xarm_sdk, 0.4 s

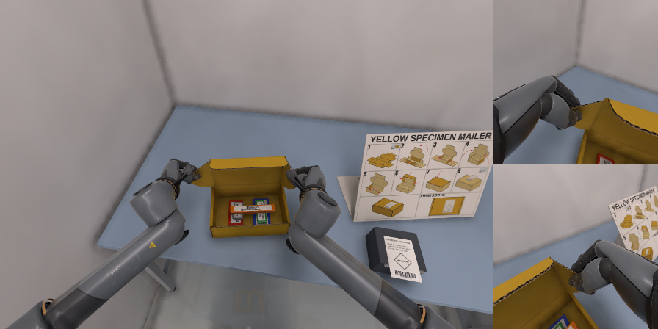R 548 -137 962, 57 44 -69, 61 -79 0, 0, tips 17 40 123, 24 54 125, 6 54 123, -13 52 118. L 552 151 966, 44 -51 -74, -77 -64 -1, 0, tips 17 -41 123, 24 -53 124, 6 -58 123, -13 -57 120. Base. Head 0 50. Camera 127 0 1519, 64 0 -77, 0 -100 0
right.set_servo_cartesian([547.6, -137.3, 962.5, 179.7, -46.2, 38.0])
right.set_gripper_position(0)
right.move_thumb(17.3, 39.6, 122.9)
right.move_index(24.1, 53.8, 125.1)
right.move_middle(5.6, 53.9, 123.4)
right.move_ring(-13.1, 52.5, 117.7)
left.set_servo_cartesian([552.0, 151.2, 966.1, -179.2, -42.3, -51.0])
left.set_gripper_position(0)
left.move_thumb(16.8, -41.0, 122.5)
left.move_index(24.1, -53.3, 124.1)
left.move_middle(5.6, -58.0, 122.8)
left.move_ring(-13.5, -57.2, 120.3)
base.move(0.0, 0.0, 0.0)
head.move(0.1, 50.0)

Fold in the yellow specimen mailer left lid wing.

right.set_servo_cartesian([543.6, -122.8, 961.1, 179.6, -47.6, 34.0])
right.set_gripper_position(5)
right.move_thumb(20.0, 61.9, 113.0)
right.move_index(22.1, 34.8, 116.1)
right.move_middle(5.6, 49.9, 121.4)
right.move_ring(-13.1, 55.5, 119.7)
left.set_servo_cartesian([534.2, 126.1, 961.2, -180.2, -46.4, -38.0])
left.move_thumb(21.1, -64.6, 111.5)
left.move_index(23.1, -38.0, 117.2)
left.move_middle(5.6, -53.3, 121.5)
left.move_ring(-13.4, -55.5, 120.1)
